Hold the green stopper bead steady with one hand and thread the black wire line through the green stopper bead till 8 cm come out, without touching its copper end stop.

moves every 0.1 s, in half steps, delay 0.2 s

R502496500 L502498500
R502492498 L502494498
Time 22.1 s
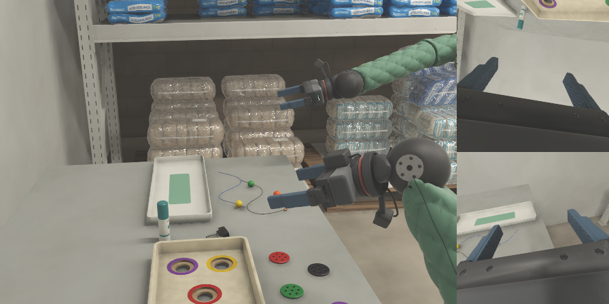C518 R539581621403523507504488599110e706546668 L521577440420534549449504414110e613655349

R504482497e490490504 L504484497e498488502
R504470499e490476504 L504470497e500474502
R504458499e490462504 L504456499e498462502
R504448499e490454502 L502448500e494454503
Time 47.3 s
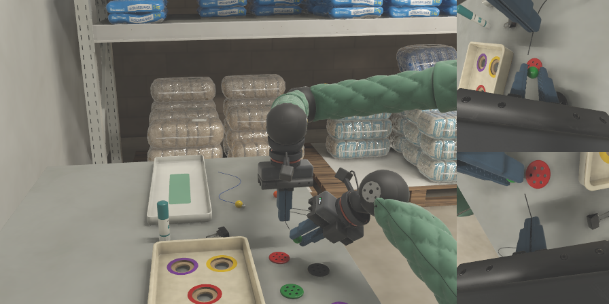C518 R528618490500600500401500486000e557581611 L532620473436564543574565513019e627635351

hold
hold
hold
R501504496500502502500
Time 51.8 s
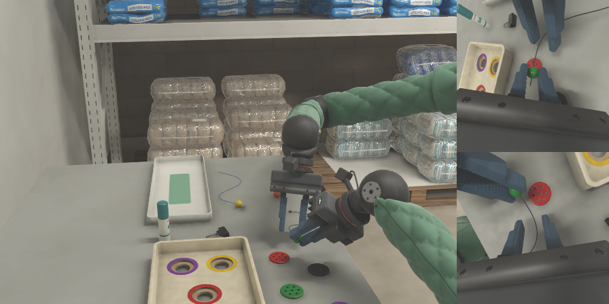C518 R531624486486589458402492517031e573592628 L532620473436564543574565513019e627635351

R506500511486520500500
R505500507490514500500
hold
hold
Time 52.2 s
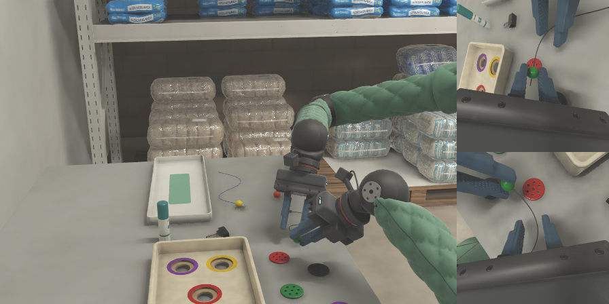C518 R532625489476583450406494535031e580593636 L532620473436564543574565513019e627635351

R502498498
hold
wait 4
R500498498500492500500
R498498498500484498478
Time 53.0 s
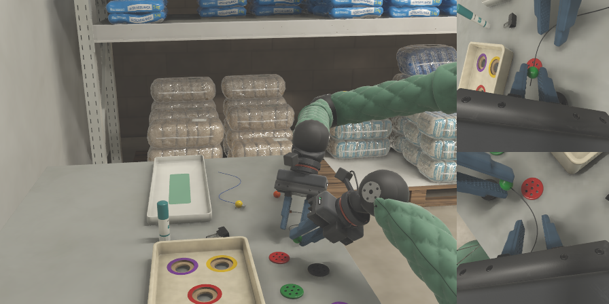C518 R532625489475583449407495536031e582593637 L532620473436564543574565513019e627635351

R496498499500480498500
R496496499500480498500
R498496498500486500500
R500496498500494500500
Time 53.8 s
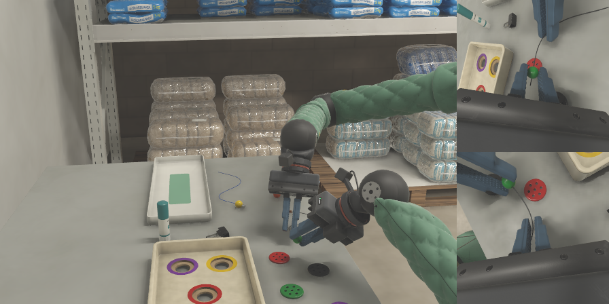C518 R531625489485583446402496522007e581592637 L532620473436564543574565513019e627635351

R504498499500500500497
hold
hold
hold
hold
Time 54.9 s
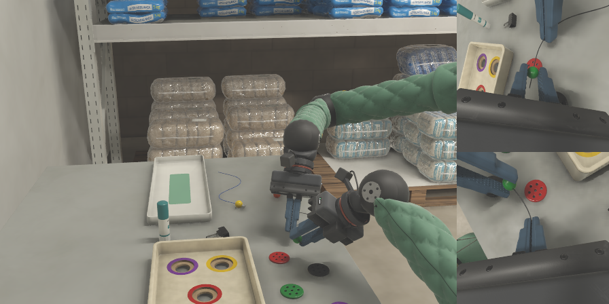C518 R531625488482583447403496525001e581593636 L532620473436564543574565513019e627635351

R508492474502508502500
R506490473506502497500
R502490475509496492500
R501492484509494492500
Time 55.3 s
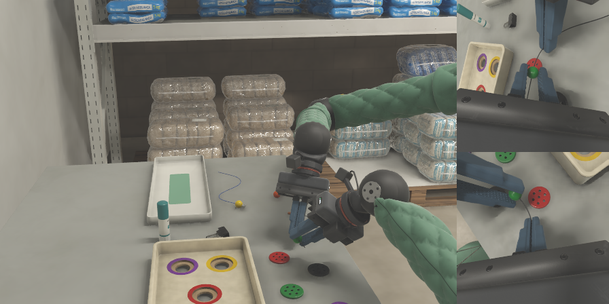C518 R533624484476582448406494534001e579596632 L532620473436564542574565513019e627635351

R502492489505496495500
hold
R504496497
hold
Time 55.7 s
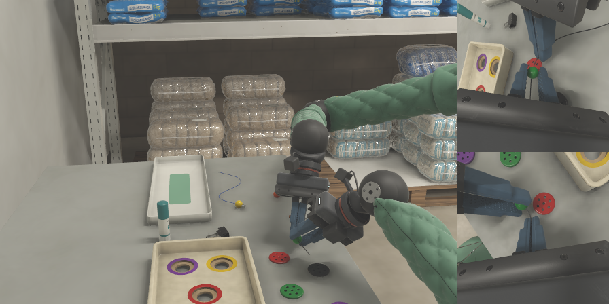C518 R533623480481585452405497531001e574596627 L532621473436564543575565513019e627635351

hold
hold
R502498498500500500515
hold
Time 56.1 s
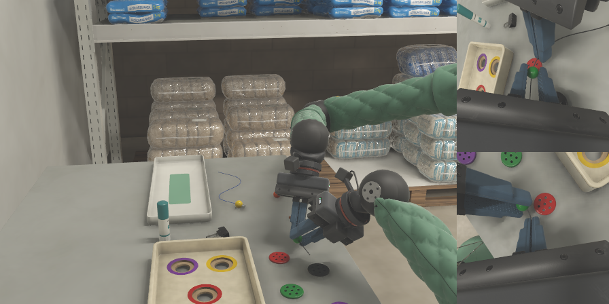C518 R533623480481585452405497531001e573596627 L532620473436564542574565513019e627635351

hold
hold
R502496500500500500508
R503498504498504502500
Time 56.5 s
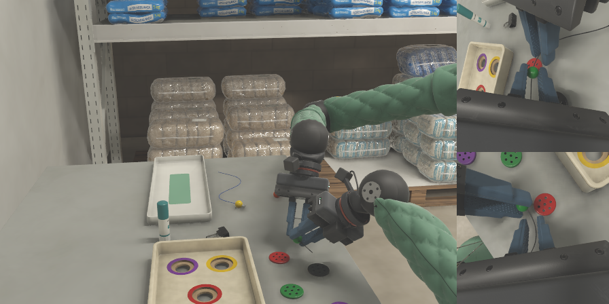C518 R533623480481585452405497531016e573596627 L532620473436564543574565513019e627635351

R503500508495508505506
R506502513491516510500
R506506521490524514500
R511506529492526514500e529506529
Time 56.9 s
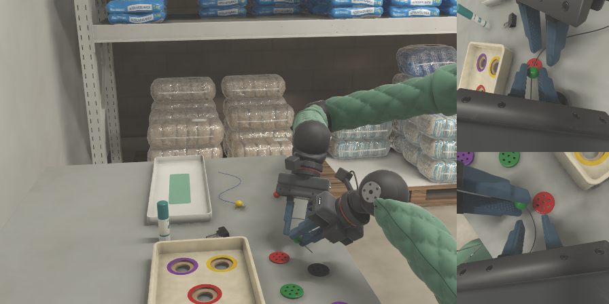C518 R533624481478584450406496535030e575596628 L532620473436564543574565513019e627635351

R515508530496526511500e524504524
R515506526501522506500
R513504516503514504500
R507500507
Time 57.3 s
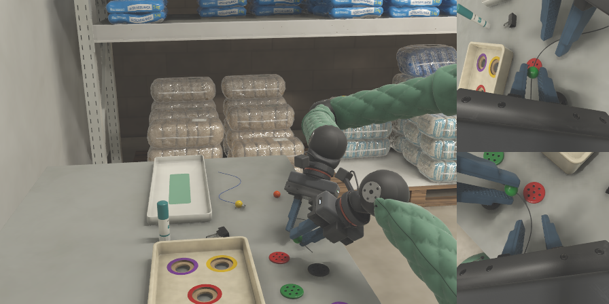C518 R535626487461579452415490552030e581597635 L532620473436564543574565513019e627635351

R505500503500502500500
hold
hold
R504496497500504502479
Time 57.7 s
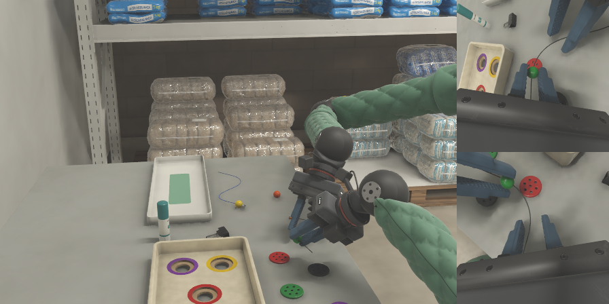C518 R536626489459579455418489556030e583597636 L532620473436564543574565513019e627635351

R504496497500508502500
hold
hold
hold
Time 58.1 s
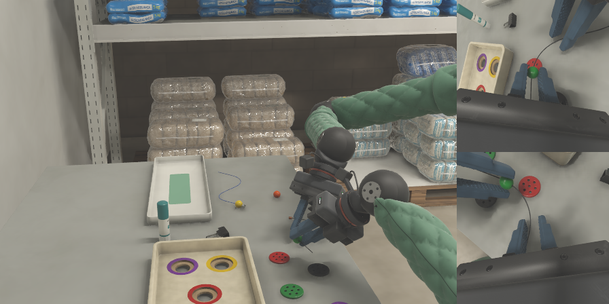C518 R536626489457579456420489559008e583598635 L532620473436564543574565513019e627635351

hold
hold
R504496499500502500497
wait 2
R502498498
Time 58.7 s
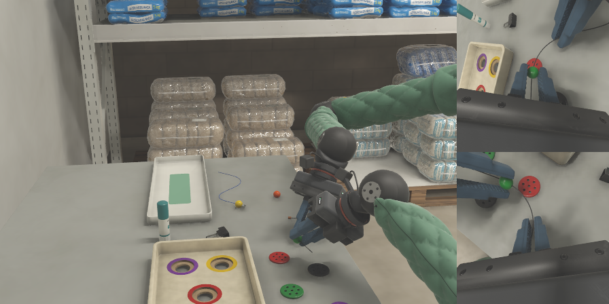C518 R536626489456579456420489559002e582598635 L532620473436564543574565513019e627635351

hold
hold
hold
hold
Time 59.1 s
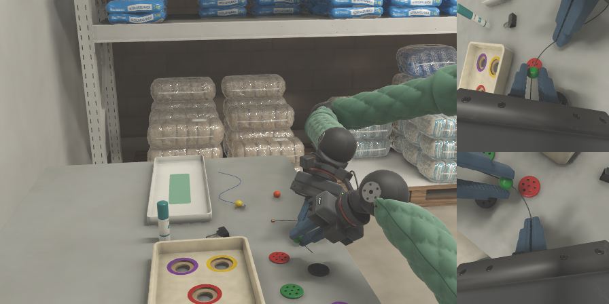C518 R536626489456579456420489559001e582599635 L532620473436564543574565513019e627635351

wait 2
R503496493500498502500
R502494487
R497492480500490500500
R494490477500482498500
R492488477501478494500
R494486477504474489500
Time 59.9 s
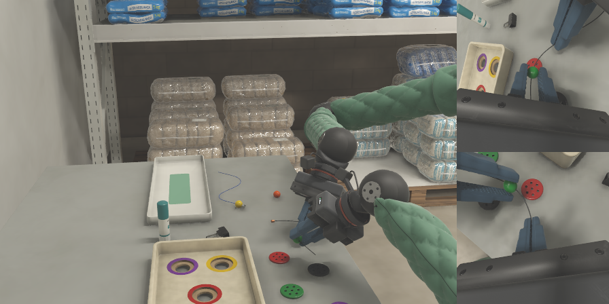C518 R536626486458579455418488556001e581599633 L532620473436564543574565513019e627635351

R494488479508474486500
R497488480510474486500
R500492486507482491500
R499492492505488495500
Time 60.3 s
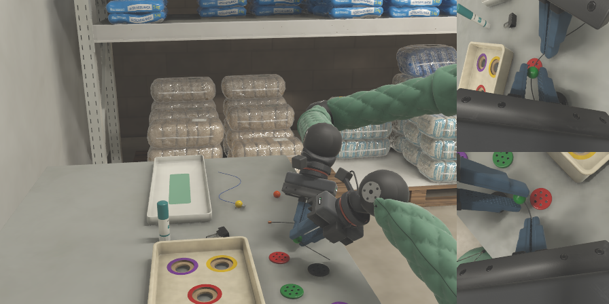C518 R534624482472582451409493541001e577596630 L532620473436564542574565513019e627635351

hold
R502496498
hold
hold
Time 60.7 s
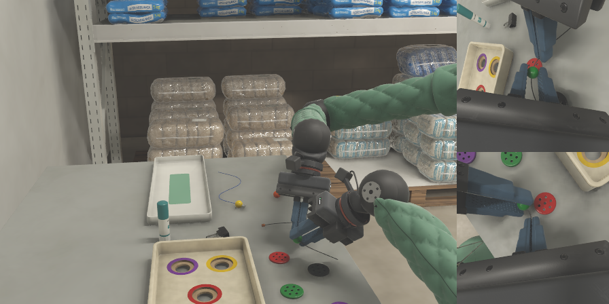C518 R533623480480586452405496532001e573595627 L532620473436564543574565513019e627635351

hold
hold
hold
hold
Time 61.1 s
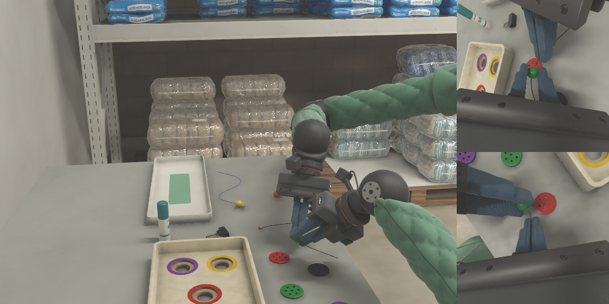C518 R533623480480586452405496532001e573595627 L532620473436564543574565513019e627635351

hold
hold
hold
R504496497500500500515
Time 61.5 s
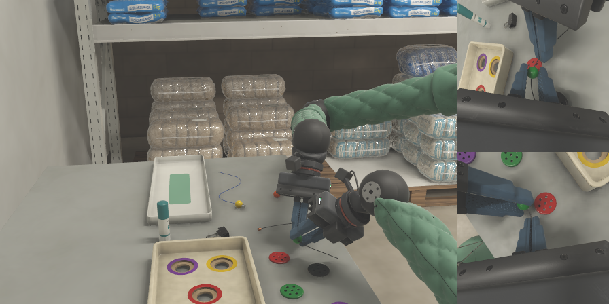C518 R533623480480586452405496532001e573595627 L532620473436564543574565513019e627635351

hold
hold
hold
R502496500500500500510
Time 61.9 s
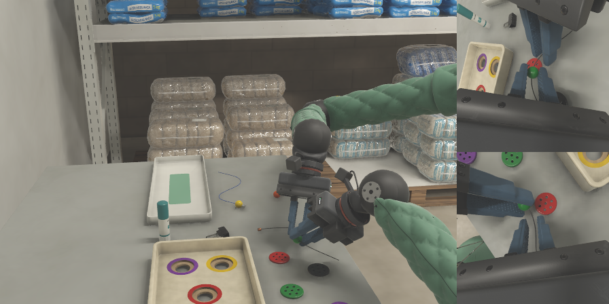C518 R533623480480586452405496532016e573595627 L532620473436564543574565513019e627635351

hold
hold
R502492502
R505484507
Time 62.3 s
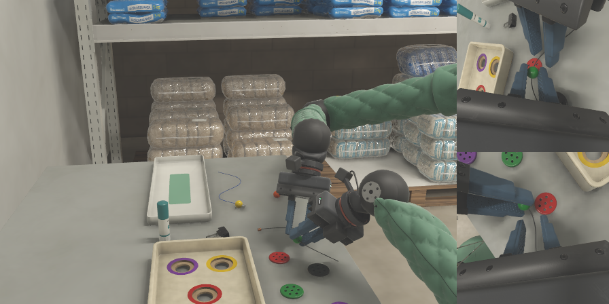C518 R533623480481586452405496532026e573595627 L532620473436564543574565513019e627635351

R510470521 L505496503502498498500
R514454536 L508494509505498491500
R516446548e522462543 L509492517507498481500
R517446554 L510492523507496472500
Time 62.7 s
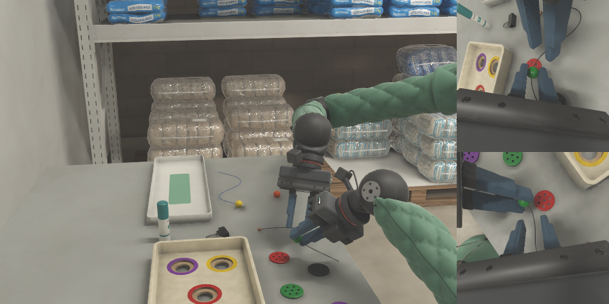C518 R534619483480586452405496532026e574593629 L532620474437565543575564514019e626636352

R516452556 L512496524509494468500e467496532
R514454560 L512500524510492466500e469498534
R513462555 L512502520509492468500
R514470544 L511506518509494468500
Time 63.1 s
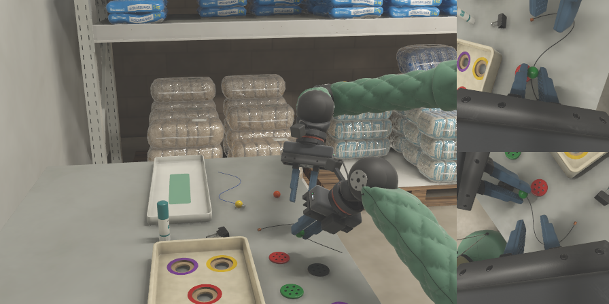C518 R537608495480585452405496532026e580585639 L534620478449574545586547521019e621635357

R510478533 L509510515508492466500
R508486521 L506516513506492466500
R504492510 L506520511506492466500
L508522509506492466500
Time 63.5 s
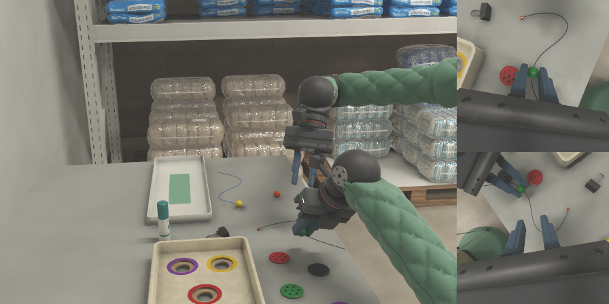C518 R539603504480585452405496532026e588578647 L536622482466581547593523528019e617636364

L505524505504494473500
L505524503502496486500
R504496499 L505522503501498494500
L502516500
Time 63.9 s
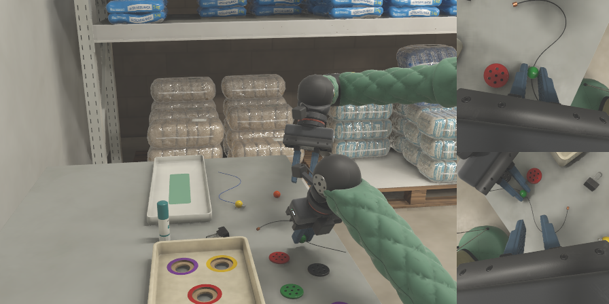C518 R539603505481586452405496532026e589578649 L536628484481585548594502533019e615638369

L502508498
hold
hold
L502496500500500500517
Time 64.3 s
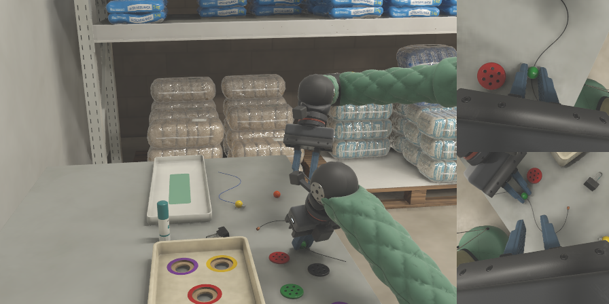C518 R540603505481586452405496532026e589577649 L537631485482586549594501534019e616640370

hold
hold
hold
hold
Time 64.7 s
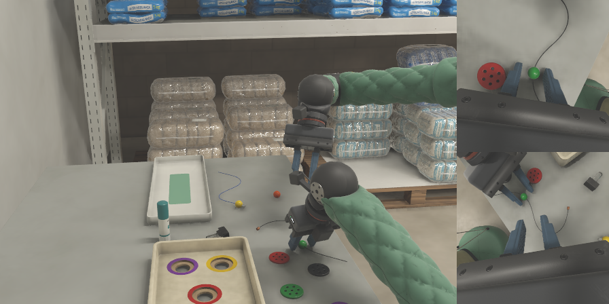C518 R540603505481586452405496532026e589577649 L536631485482586548594501534036e616640370

hold
hold
L503492495
L505484491
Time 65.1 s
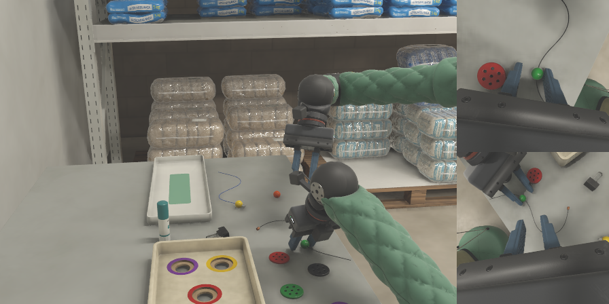C518 R540603505481586452405496532026e589577649 L536631485482586548594501534036e616640370

L508466485
L512446476
L513432471
L512430476
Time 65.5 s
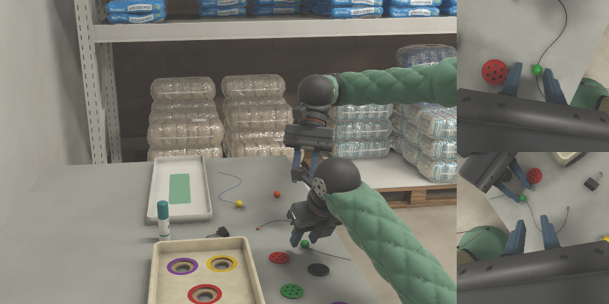C518 R540603505481586452405496532026e589577649 L537626482482586548594501534036e616639369

L509436480
L506444487
L505460491
L505474493
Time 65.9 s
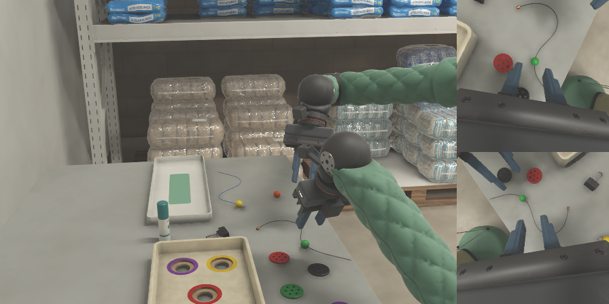C518 R540603505481586452405496532026e589577649 L539613478482586548594501534036e613633365

L503486495
L502492498
hold
hold
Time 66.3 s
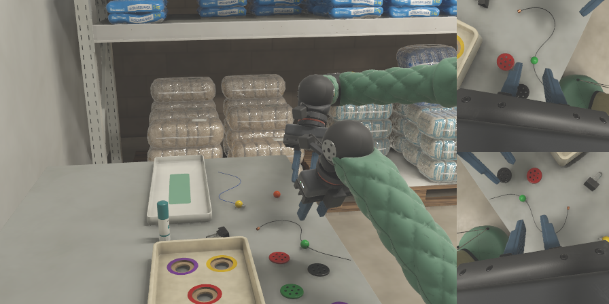C518 R540603505481586452405496532026e589577649 L539608477482586548594501534036e611630365

hold
hold
hold
hold
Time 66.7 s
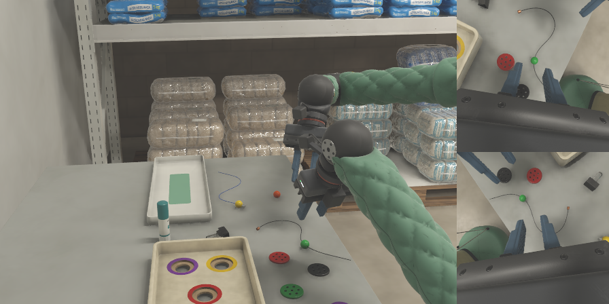C518 R540603505481586452405496532026e589577649 L539608477482586548594501534036e610630365

hold
hold
hold
